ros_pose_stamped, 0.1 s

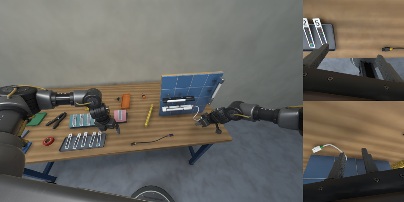R 608 -277 105, 34 27 -90, -66 75 -2, 38. L 441 329 132, 0 0 -100, 0 -100 0, 110. Base. Camera 131 11 765, 70 9 -71, 13 -99 0
right_pose: {position: {x: 0.6077, y: -0.2771, z: 0.1048}, orientation: {x: -0.347, y: 0.912, z: 0.067, w: 0.211}}
right_gripper: {position: 0.0377}
left_pose: {position: {x: 0.4412, y: 0.3292, z: 0.1317}, orientation: {x: -1.000, y: 0.000, z: 0.000, w: 0.000}}
left_gripper: {position: 0.1100}
base: {forward: 0.0000, left: 0.0000, turn_left: 0.000}

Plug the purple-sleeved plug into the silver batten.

right_pose: {position: {x: 0.5879, y: -0.2276, z: 0.1091}, orientation: {x: -0.483, y: 0.860, z: 0.074, w: 0.149}}
left_pose: {position: {x: 0.4411, y: 0.3291, z: 0.1316}, orientation: {x: -1.000, y: 0.000, z: 0.000, w: 0.000}}
